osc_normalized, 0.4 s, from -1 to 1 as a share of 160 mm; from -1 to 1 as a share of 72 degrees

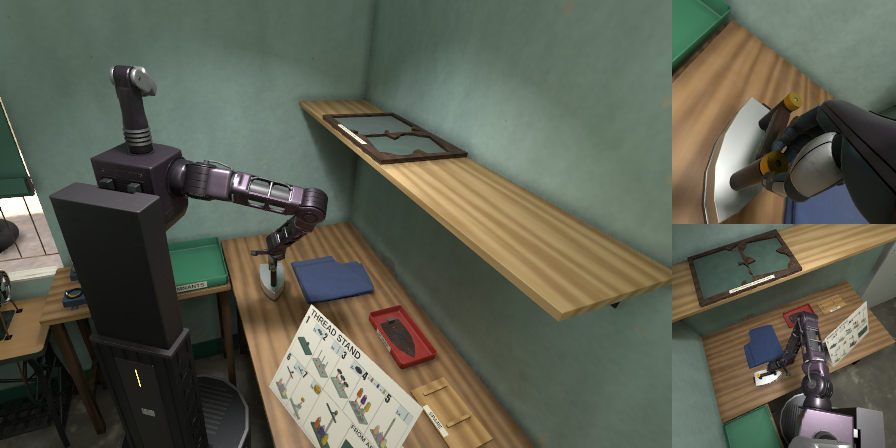R 303 -286 141, 1 0 -100, 95 30 1, 18, tips 13 22 104, 20 53 105, 4 52 105, -9 36 47, -18 36 43. Base. Camera -804 -671 1048, 85 12 -51, 19 -98 8

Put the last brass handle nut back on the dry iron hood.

[-0.001, 0.000, -0.003, 0.001, 0.005, -0.427, 0.92, 0.000, 0.000, 0.000, 0.000, 0.000, 0.000, 0.000, 0.000, 0.000, 0.000, 0.000, 0.000, 0.000, 0.000, 0.000, 0.000, 0.000, 0.000]
